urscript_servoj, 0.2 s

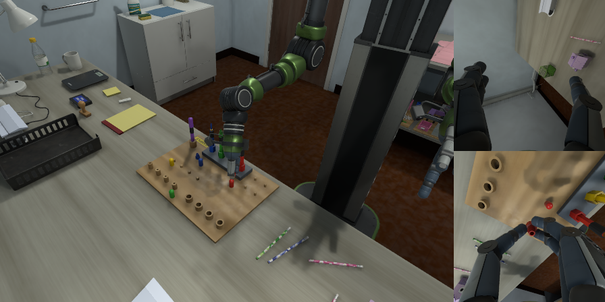R joints 8 0 90 27 -60 135, 520 -239 132, 0 -1 -100, -87 -50 1, 7, tips 0 -12 146, 12 12 147, -12 13 147. L joints 0 -3 132 0 -110 0, 545 222 406, 86 0 -51, -51 0 -86, 126, tips 0 75 145, 12 -74 147, -12 -74 147. Torso joints 777. Base. Camera 1047 142 775, -60 -46 -65, -60 80 -1
servoj([0.1360, 0.0033, 1.5683, 0.4658, -1.0389, 2.3529]) # right
rq_move(241) # right
set_thumb([0.000, -0.012, 0.146]) # right
set_index([0.012, 0.012, 0.147]) # right
set_middle([-0.012, 0.013, 0.147]) # right
servoj([0.0049, -0.0495, 2.3095, 0.0015, -1.9232, -0.0028]) # left
rq_move(0) # left
set_thumb([0.000, 0.075, 0.145]) # left
set_index([0.012, -0.074, 0.147]) # left
set_middle([-0.012, -0.074, 0.147]) # left
set_torso([0.777])
set_base([0.000, 0.000, 0.0000])

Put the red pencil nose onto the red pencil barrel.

servoj([0.2006, -0.0912, 1.7878, 0.4794, -1.2142, 2.3221]) # right
rq_move(255) # right
set_thumb([0.000, -0.005, 0.143]) # right
set_index([0.012, 0.006, 0.145]) # right
set_middle([-0.012, 0.007, 0.145]) # right
